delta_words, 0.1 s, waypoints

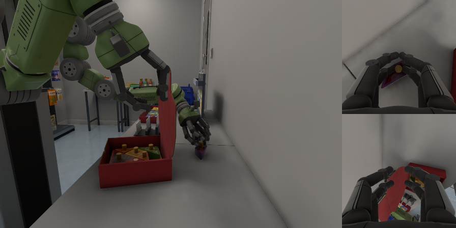R -39 54 384, 44 85 29, -85 50 -17, 24, tips 18 -20 146, 18 20 147, -18 20 147, -18 -20 146. L 126 263 683, 44 65 -62, -82 1 -58, 0, tips 18 7 147, 18 -8 147, -18 -16 147, -18 15 147. Base. Camera 1083, 0 23 97, 100 -1 0

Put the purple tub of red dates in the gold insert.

R right 0 open 1t500500500i500500499m500500501r500500500 L up 4t500496497i500506496m500508497r500492497 B500500500
